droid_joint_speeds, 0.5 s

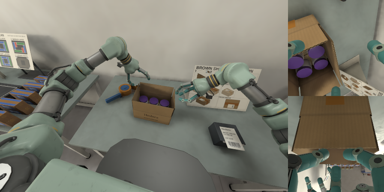R joints 69 38 -56 94 130 -92 -73, 530 -83 206, 0 70 -72, -87 36 35, 27, tips 0 -21 146, 19 11 146, -19 11 146. L joints 79 41 -61 94 111 -100 -82, 607 176 230, 34 -34 -88, 91 34 23, 111, tips 0 64 147, 55 -31 147, -55 -32 147. Torso joints 315. Base. Head 14 45. Camera 105 20 592, 68 17 -71, 25 -97 0

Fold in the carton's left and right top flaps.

[-0.05, -0.02, 0.00, -0.01, -0.05, 0.03, -0.04, 0.80, 0.000, 0.000, 0.000, 0.000, 0.000, 0.000, 0.000, 0.000, 0.000, -0.05, -0.01, 0.00, 0.01, -0.06, 0.04, -0.01, 0.21, 0.000, 0.000, 0.000, 0.000, 0.000, 0.000, 0.000, 0.000, 0.000, 0.000, 0.000, 0.000, 0.000, 0.00, 0.00]
